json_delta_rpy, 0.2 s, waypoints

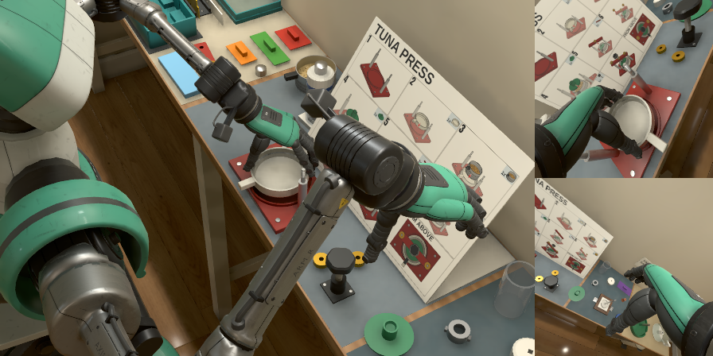R 401 -441 383, 0 0 -100, 100 0 0, 96, tips 15 -12 123, 21 106 124, 4 106 125, -13 107 122, -28 104 102. L 462 -1 51, 1 0 -100, -84 54 -1, 96, tips 15 13 123, 21 -107 124, 4 -106 125, -13 -101 122, -28 -99 105. Base. Camera 21 -823 1041, 30 60 -74, 89 -46 -1

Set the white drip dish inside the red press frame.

{"right": {"position": {"x": 0.0, "y": 0.1, "z": 0.1}}, "left": {"position": {"x": 1.1, "y": -0.5, "z": -1.4}, "grip": 0.92, "thumb": {"thumb_x": 0.6, "thumb_y": -39.1, "thumb_z": 4.0}, "index": {"index_x": -1.2, "index_y": 23.6, "index_z": 5.1}, "middle": {"middle_x": 0.6, "middle_y": 12.8, "middle_z": 1.4}, "ring": {"ring_x": 0.7, "ring_y": 4.8, "ring_z": 0.8}, "little": {"little_x": -0.1, "little_y": -0.4, "little_z": 0.1}}}
